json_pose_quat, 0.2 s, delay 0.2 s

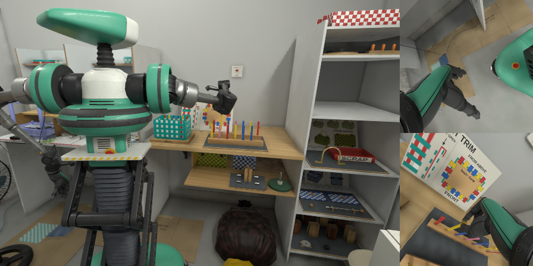R 594 -520 988, 0 0 -100, 98 -21 0, 0, tips 15 37 124, 16 54 125, 7 44 64, -10 41 58, -21 41 52. L 146 365 639, -50 2 -87, -87 0 50, 96, tips 15 12 123, 21 -106 124, 4 -106 125, -13 -107 122, -28 -104 102. Base. Camera -808 -331 1281, 95 -3 -30, -3 -100 0
{"right": {"position": [0.594, -0.520, 0.988], "rotation": [0.000, 0.776, 0.630, 0.000], "gripper": 0.000, "thumb": [0.015, 0.037, 0.124], "index": [0.016, 0.054, 0.125], "middle": [0.007, 0.044, 0.064], "ring": [-0.010, 0.041, 0.058], "little": [-0.021, 0.041, 0.052]}, "left": {"position": [0.146, 0.365, 0.639], "rotation": [0.179, 0.681, -0.685, -0.189], "gripper": 0.096, "thumb": [0.015, 0.012, 0.123], "index": [0.021, -0.106, 0.124], "middle": [0.004, -0.106, 0.125], "ring": [-0.013, -0.107, 0.122], "little": [-0.028, -0.104, 0.102]}, "base": [0.000, 0.000, 0.000]}

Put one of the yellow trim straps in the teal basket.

{"right": {"position": [0.587, -0.496, 1.082], "rotation": [0.006, 0.784, 0.621, 0.004], "thumb": [0.016, 0.048, 0.120], "index": [0.018, 0.043, 0.121], "middle": [0.007, 0.045, 0.062], "ring": [-0.011, 0.042, 0.057], "little": [-0.021, 0.042, 0.050]}}
